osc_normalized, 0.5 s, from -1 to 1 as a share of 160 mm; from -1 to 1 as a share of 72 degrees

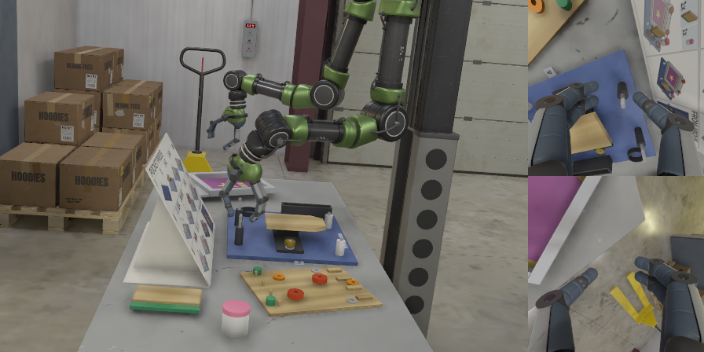R 521 -415 140, 46 -21 -86, 79 -35 51, 52, tips 0 -35 145, 12 34 146, -12 34 147. L 440 347 106, -2 3 -100, 90 -43 -4, 48, tips 0 33 146, 12 -32 146, -12 -32 146. Base. Camera 492 1853 587, -6 -97 -24, -100 4 8

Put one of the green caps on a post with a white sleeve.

[0.000, 0.000, 0.000, 0.000, 0.000, 0.000, 0.17, 0.000, 0.000, 0.000, 0.000, 0.000, 0.000, 0.000, 0.000, 0.000, -0.162, 0.653, -0.218, -0.014, -0.018, 0.242, 0.24, 0.000, 0.000, 0.000, 0.000, 0.000, 0.000, 0.000, 0.000, 0.000, 0.000, 0.000, 0.000]
